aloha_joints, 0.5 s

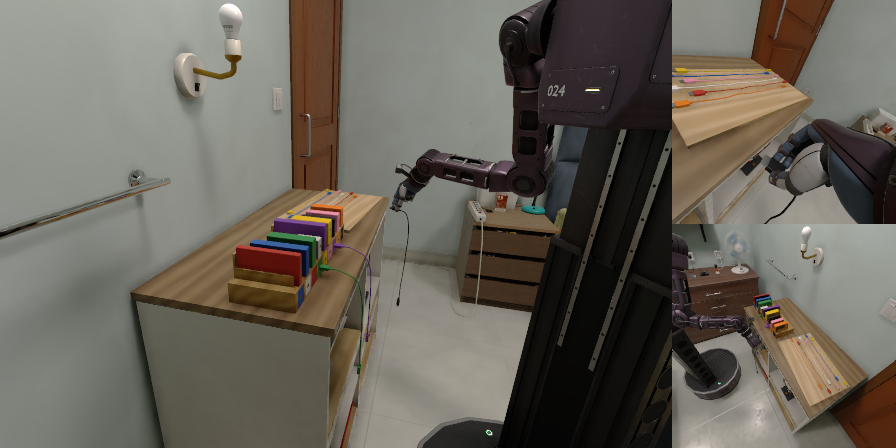R joints -26 6 61 102 5 -58 61, 124 -554 876, 30 -8 -95, -27 -96 0, 11, tips 13 27 105, 20 50 106, 4 51 105, -8 36 47, -18 35 42. Torso joints 821. Base. Camera 615 450 1214, -26 -90 -34, -96 27 3
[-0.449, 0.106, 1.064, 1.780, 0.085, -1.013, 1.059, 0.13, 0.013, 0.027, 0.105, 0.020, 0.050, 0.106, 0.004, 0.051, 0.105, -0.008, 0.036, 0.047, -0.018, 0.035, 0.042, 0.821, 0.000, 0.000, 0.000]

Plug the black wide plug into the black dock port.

[-0.448, 0.111, 1.064, 1.772, 0.088, -1.011, 1.058, 0.00, 0.015, 0.050, 0.096, 0.018, 0.037, 0.101, 0.004, 0.041, 0.100, -0.009, 0.037, 0.047, -0.018, 0.036, 0.042, 0.821, 0.002, 0.044, 0.051]
